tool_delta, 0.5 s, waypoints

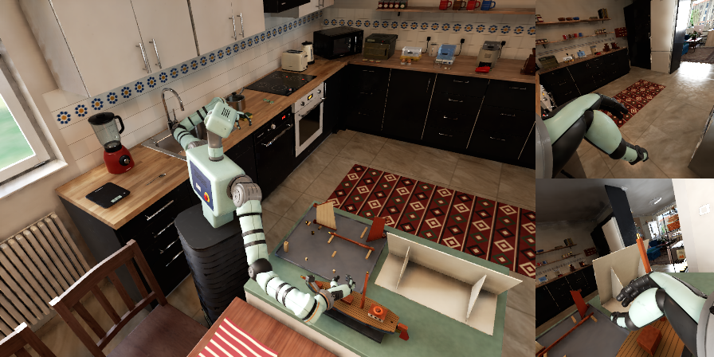R 197 971 714, 23 38 90, 97 -11 -21, 18, tips 13 24 104, 20 55 105, 6 55 105. L -204 865 1768, 32 82 -47, -83 0 -56, 62, tips 13 -2 105, 20 -77 106, 5 -77 106. Base. Camera 1164, -4 58 81, 100 7 0

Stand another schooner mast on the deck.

R571497614539453471501t500500500i499500500m500500500 L500500500500500500501t500500500i500500500m500500500 B500500500
